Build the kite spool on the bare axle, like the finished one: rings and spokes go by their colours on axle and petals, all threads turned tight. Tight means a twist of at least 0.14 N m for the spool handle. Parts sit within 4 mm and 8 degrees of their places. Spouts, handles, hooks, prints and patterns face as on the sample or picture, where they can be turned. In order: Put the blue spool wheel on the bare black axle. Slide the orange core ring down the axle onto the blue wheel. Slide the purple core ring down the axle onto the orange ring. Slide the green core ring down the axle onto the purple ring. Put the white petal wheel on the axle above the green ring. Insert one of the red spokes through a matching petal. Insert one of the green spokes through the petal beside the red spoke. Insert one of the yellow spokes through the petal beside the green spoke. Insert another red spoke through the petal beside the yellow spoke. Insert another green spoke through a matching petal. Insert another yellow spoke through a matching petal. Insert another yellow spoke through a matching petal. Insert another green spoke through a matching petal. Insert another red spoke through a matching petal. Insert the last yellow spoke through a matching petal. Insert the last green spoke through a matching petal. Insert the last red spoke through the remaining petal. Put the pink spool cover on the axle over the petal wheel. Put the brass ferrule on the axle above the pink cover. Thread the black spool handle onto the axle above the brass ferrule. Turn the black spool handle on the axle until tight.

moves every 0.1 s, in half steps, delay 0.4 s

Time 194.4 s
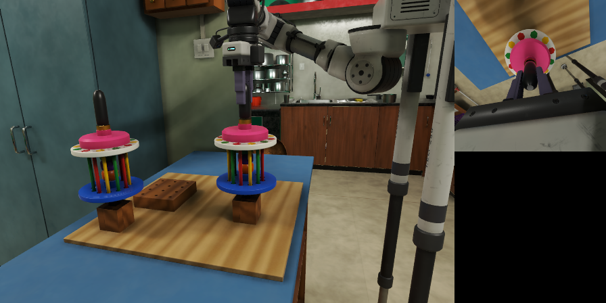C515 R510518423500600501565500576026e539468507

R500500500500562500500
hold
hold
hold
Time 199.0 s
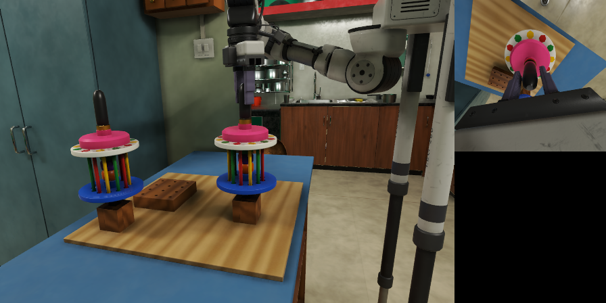C515 R510518423500600501539501408026e535476507

R500500500500524500500
R500500500500566502500
R500500500500596502500
R500500500500604500500e522460499
R500500500500604500500e510478496
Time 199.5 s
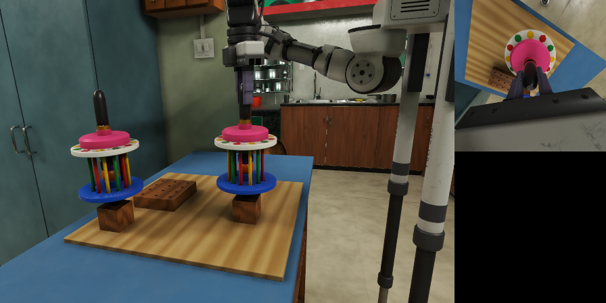C515 R510518423500600501533501405026e535475507

R500500500500606500500e500500500
R500500500500606500500e500498498
R500500500502604502500e496504498
R500500500502606500500e496504500
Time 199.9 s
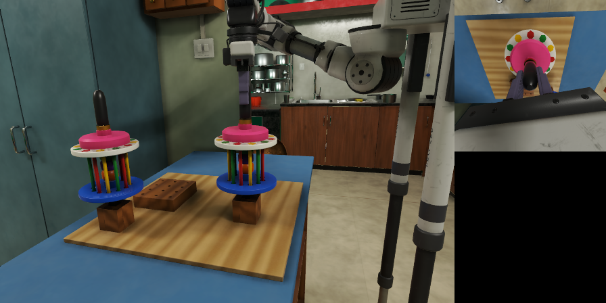C515 R510518423500600501469501405026e539468507

R500500500500606500500e500500500
R500500500500606500500e504492498
R500500500502604500500e504490498
R500500500500604500500e498502498
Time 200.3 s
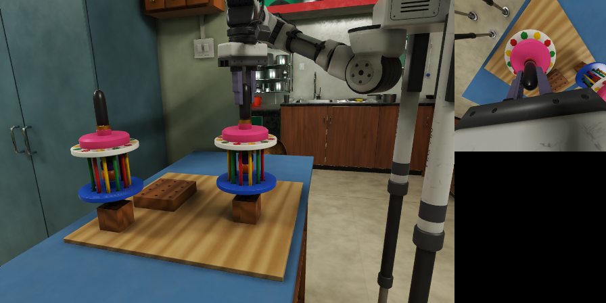C515 R510518423500600501407500463026e539469507

R500500500500606500500e500500500
R500500500502606500500e496504500
R500500500500606500500e498504500
R500500500500606500500e500500500
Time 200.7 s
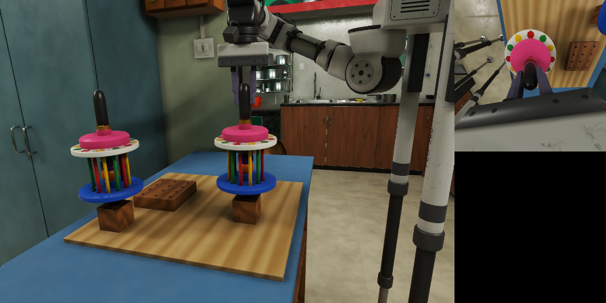C515 R510518423500600501405500530026e539468507

R500500500500606500500e496504498
R500500500500606500500e502496498
R500500500500604500500e500496496
R500500500500604500500e502494498
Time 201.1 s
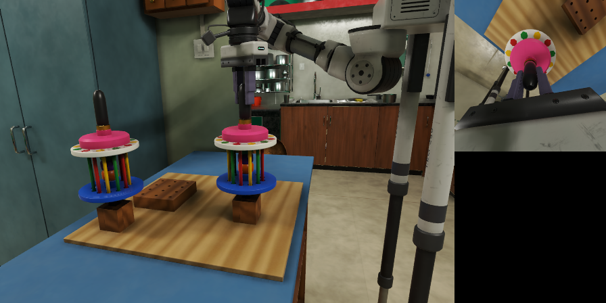C515 R510518423500600501464499593026e539468507

R500500500500606500500e498502500
R500500500500606500500e498504500
R500500500500606500500e498500496
R500500500500606500500
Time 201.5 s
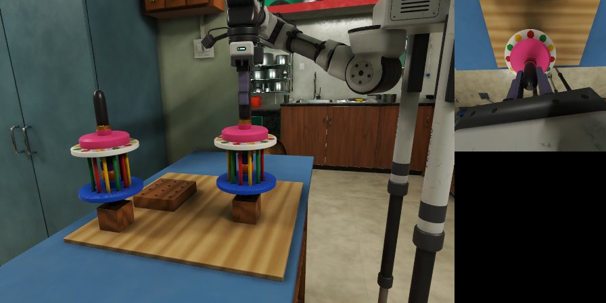C515 R510518423500600501531499595026e539467507

R500500500500606500500e514472496
R500500500500582500500e500500500
R500500500500540500500
hold
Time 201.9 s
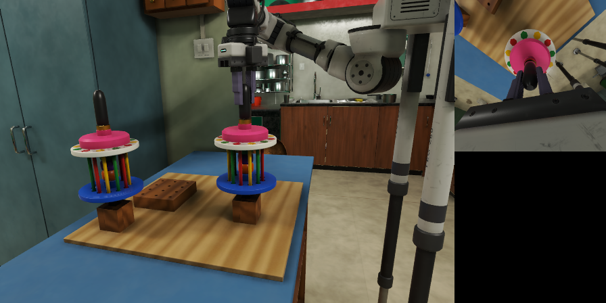C515 R510518423500600501589500545026e540466507

hold
R500500500500500500512
hold
hold
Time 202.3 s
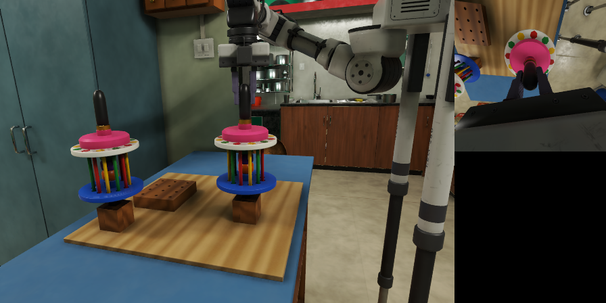C515 R509518423500600501600500499026e540465507

hold
R500500500500492500500
R500500500500456500500
R500500500500416500500e476544503
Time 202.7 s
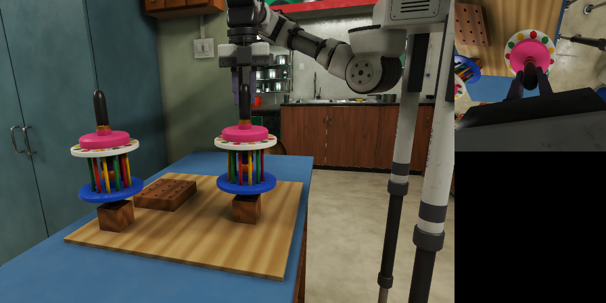C515 R509518423500600501600500499038e541465507

R500500500500398500500
R500500500500396500500
R500500500500394500500e488524498
R500500500500394500500e492516498
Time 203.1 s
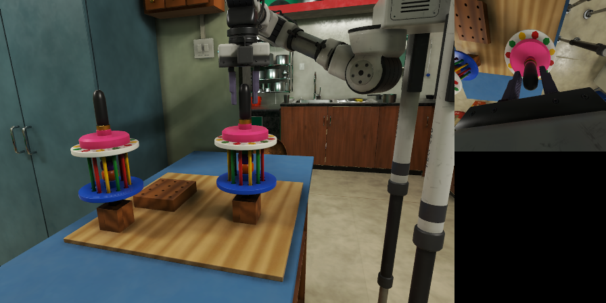C515 R510518423500600501595500531038e538470507

R500500500500394500500e500500500
R500500500500394500500
R500500500500396500500e500498498
R500502500500396498500e502496500
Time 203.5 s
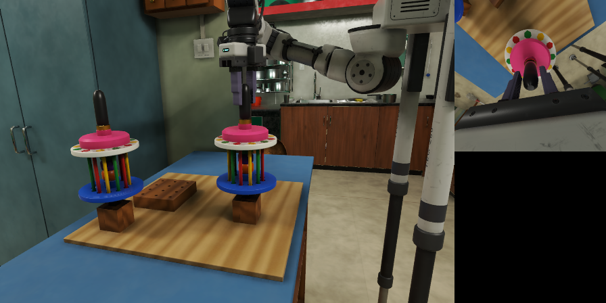C515 R510518423500600501545499589038e535477507

R500500500500394500500e504490498
R500500500500394500500e498502498
R500500500500394500500e500500500
R500500500500394500500e502494498
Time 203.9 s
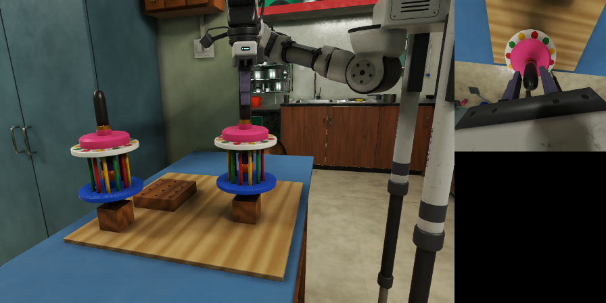C515 R509518423500600501469499595038e535477507

R500500500500394500500e500500500
R500500500500396498500e500500500
R500500500500396498500e498504500
R500500500500394500500e504492500
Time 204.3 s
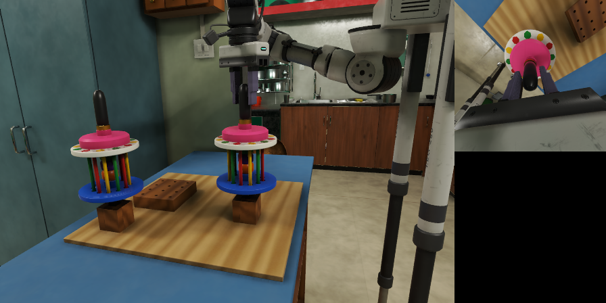C515 R509518423500600501415499553038e535476507

R500500500500394500500e498504500
R500500500500394500500e500500500
R500500500500394498500e496508500
R500500500500394498500e500498500
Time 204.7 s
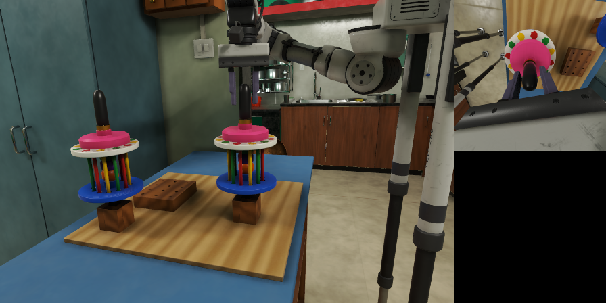C515 R509518423500600501405500468038e535476507

R500500500500394500500e502500502
R500500500500396500500e504492500
R500500500500396498500e498504500
R500500500500402498500e500498500
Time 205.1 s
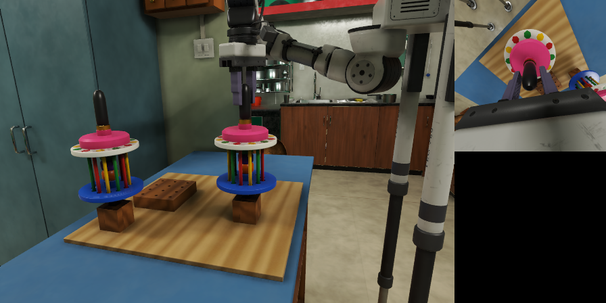C515 R509518423500600501456501410038e534477507

R500500500500438500500
R500500500500478500500
R500500500500496500500
R500500500500500500462
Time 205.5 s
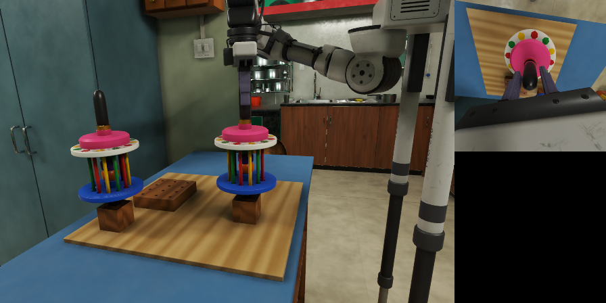C515 R509518423500600501530501405038e535477507

hold
hold
hold
hold
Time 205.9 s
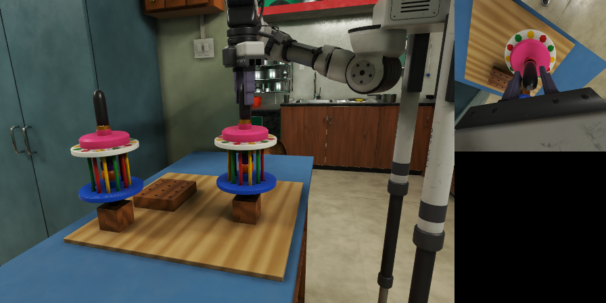C515 R509518423500600501540501408038e534477507

hold
R500500500500508500500
R500500500500544500500
R500500500500584500500e524454501
R500500500500602502500
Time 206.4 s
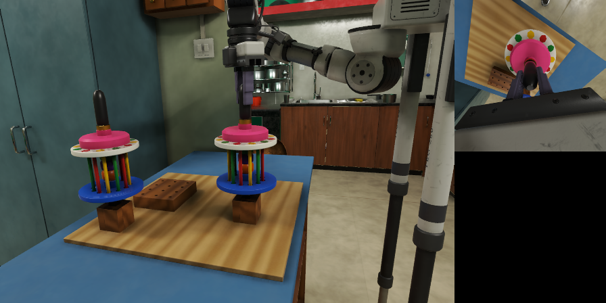C515 R510518423500600501540501408026e535477507

R500500500500606502500e514476500
R500500500500608502500e504494500
R498500500500608500500e500500500
R500500500500606502500e498504500
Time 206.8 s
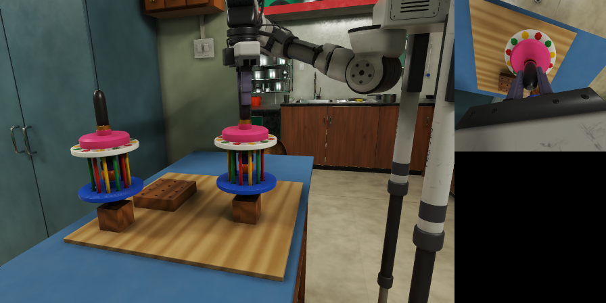C515 R510518423500600501499501400026e539469507

R500500500500606502500e502498500
R500500500500608502500e502494498
R498500500502608500500e502490498
R500500500502606500500e498500498
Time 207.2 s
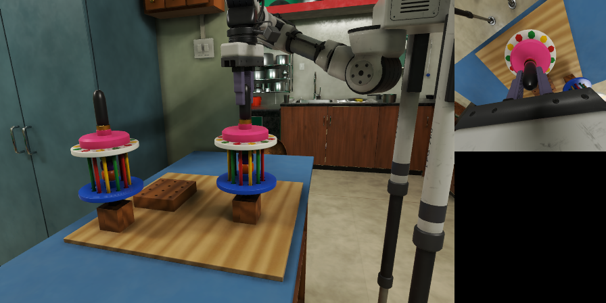C515 R510518423500600501427501431026e539469507

R500500500502606502500e500500500
R500500500502608502500e500500500
R500500500500608500500e498502500
R500502500502606500500e500496498
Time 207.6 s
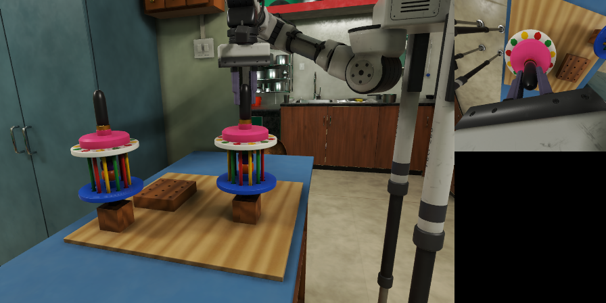C515 R509518423500600501400500504026e539468507

R500502500502606500500e496502498
R500500500502608500500e500500502
R500502500500608500500e500500500
R500502502500608500500e498504500
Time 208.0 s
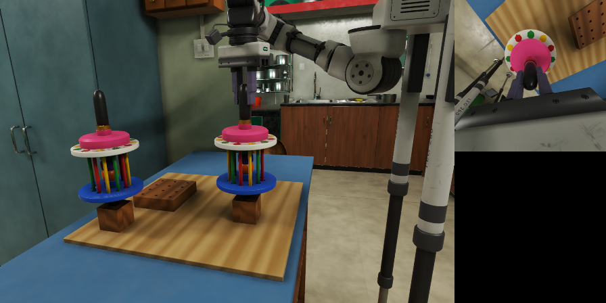C515 R510518423500600501433499574026e539468507

R500502500502606500500e498498498
R500502500502606500500e500496498
R500502500500608500500e504492498
R500502502500608500500e500502500
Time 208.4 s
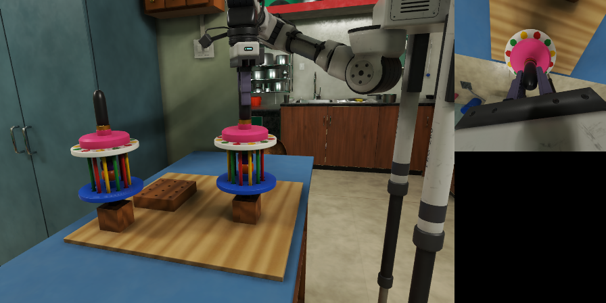C515 R510519423500600501516499599026e539469507

R500502500500604500500e502492498
R500502500500588500500
R500500498500570500500
R500500498500548500500
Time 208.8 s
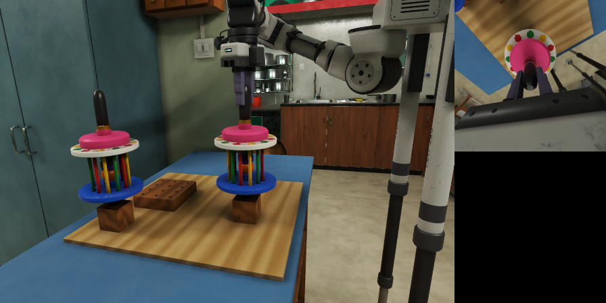C515 R510519423499600501576500565026e539468507

R498500500500532500500
R498500500500518500500e502498500
R500500500500510500500
hold
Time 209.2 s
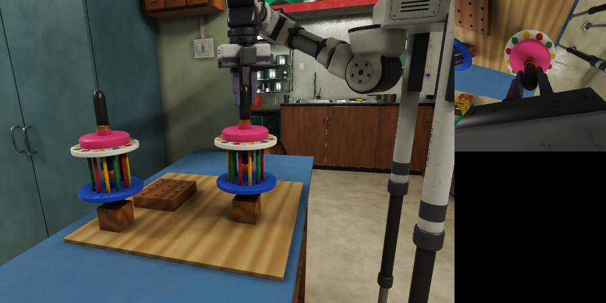C515 R510519422500600501599500513026e542462506

hold
R500500500500502500530
hold
hold
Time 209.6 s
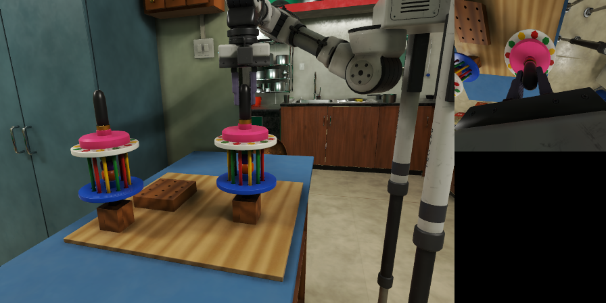C515 R510519423500600501600500502026e542462506

hold
hold
R500500500500502500500
hold
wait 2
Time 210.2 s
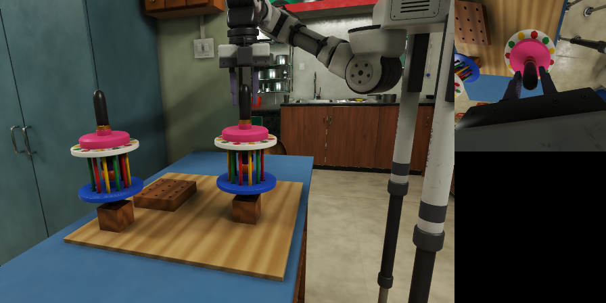C515 R510519423500600501600500502050e542462506

hold
R500484500
R500464500
R500440502
R502428508
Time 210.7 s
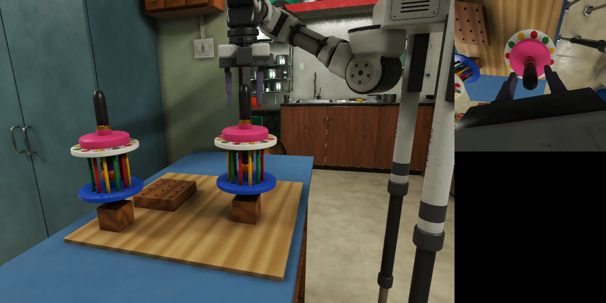C515 R510519423500600501600500501056e542462506

R503436524
R507456542
R512476568e543518542
R513486587e554530554
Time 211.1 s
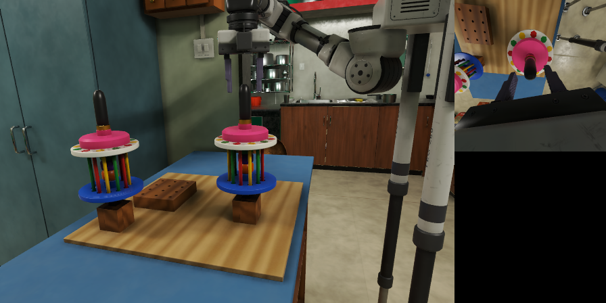C515 R510505424500600501600500501056e545457505

R515492593e560534554
R515494589e558532548
R512496568
R506498544
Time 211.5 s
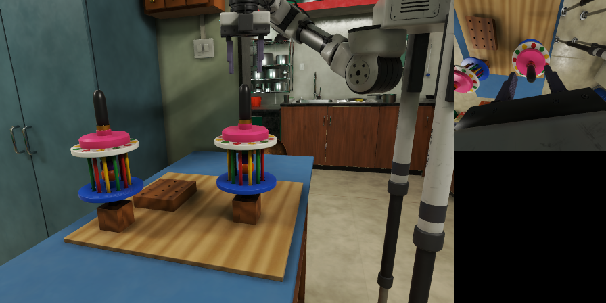C515 R512500439500600501600500501056e554460514

R503500520
hold
hold
hold
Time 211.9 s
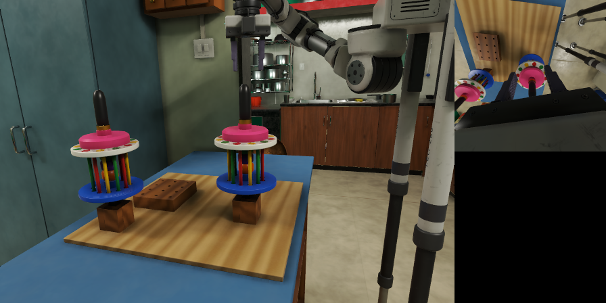C515 R514499452500600501600500501056e565466522

hold
hold
hold
hold
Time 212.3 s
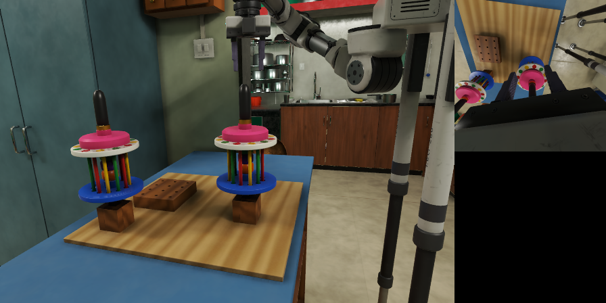C515 R514499453500600501600500501056e565466522

hold
hold
hold
hold
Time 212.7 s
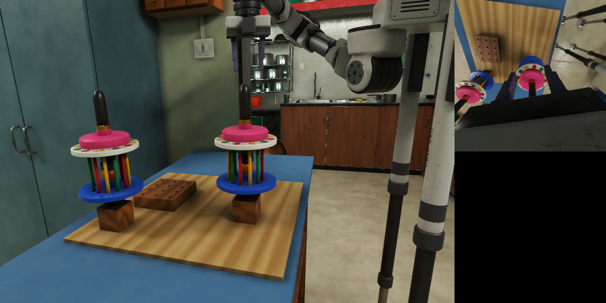C515 R514499453500600501600500501056e565466522

hold
hold
hold
hold
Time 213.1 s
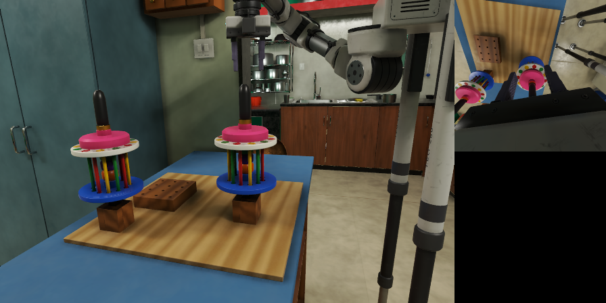C515 R514499453500600501600500501056e565466522

done
